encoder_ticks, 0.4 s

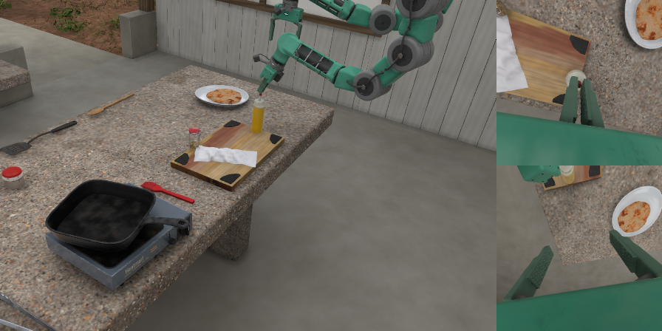R joints -18 15 53 44 128 140 -129, 550 -45 1145, 4 5 -100, 100 8 5, 104. L joints -14 -3 26 77 145 91 -8, 550 127 970, 41 3 -91, 8 -100 0, 7. Torso joints 482. Base. Camera -224 1615 1706, 39 -74 -55, -86 -51 7
1839,2215,2650,2553,3510,3636,579,104,1884,2013,2339,2921,3700,3084,1960,7,482,0,0,2048

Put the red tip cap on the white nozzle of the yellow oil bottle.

1839,2214,2650,2553,3510,3637,579,104,1884,2014,2321,2908,3715,3045,1979,5,482,0,0,2048
